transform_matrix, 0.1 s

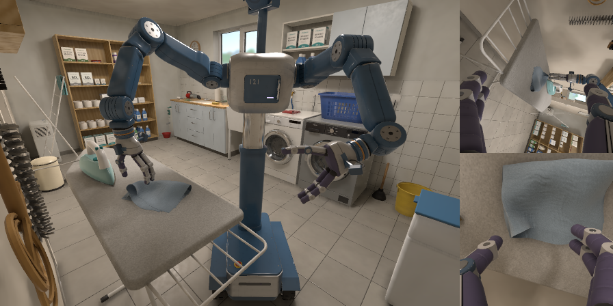R 498 -463 972, -11 5 -99, 37 93 0, 93, tips 0 -56 146, 12 54 147, -12 54 148. L 650 36 1052, 5 -91 -40, 1 -40 91, 126, tips 0 76 146, 12 -74 147, -12 -74 147. Camera 1152 -136 1296, -94 -1 -34, -1 100 0
right matrix: -0.921 0.374 -0.106 0.498 0.371 0.927 0.045 -0.463 0.115 0.003 -0.993 0.972; gripper: 0.093; thumb: 0.000 -0.056 0.146; index: 0.012 0.054 0.147; middle: -0.012 0.054 0.148
left matrix: 0.999 0.012 0.051 0.650 0.052 -0.404 -0.913 0.036 0.010 0.915 -0.404 1.052; gripper: 0.126; thumb: 0.000 0.076 0.146; index: 0.012 -0.074 0.147; middle: -0.012 -0.074 0.147

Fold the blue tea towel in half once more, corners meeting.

right matrix: -0.875 0.473 -0.107 0.527 0.467 0.881 0.076 -0.429 0.130 0.016 -0.991 0.969; gripper: 0.126; thumb: 0.000 -0.074 0.145; index: 0.012 0.074 0.147; middle: -0.012 0.074 0.147
left matrix: 0.999 0.013 0.050 0.651 0.051 -0.403 -0.914 0.037 0.009 0.915 -0.403 1.052; thumb: 0.000 0.075 0.145; index: 0.012 -0.073 0.147; middle: -0.012 -0.073 0.147
